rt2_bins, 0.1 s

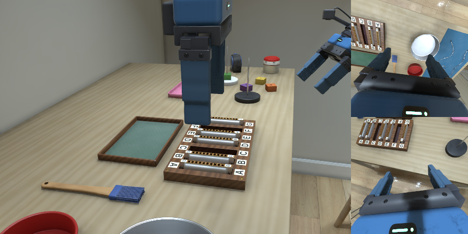R 436 -282 116, 65 22 -73, 32 -95 0, 94. L 613 182 231, 0 0 -100, 0 100 0, 94. Camera 540 559 371, 27 -88 -40, -96 -27 -5

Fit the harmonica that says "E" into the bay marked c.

0 128 128 121 128 128 128 0 128 128 122 128 128 128 0
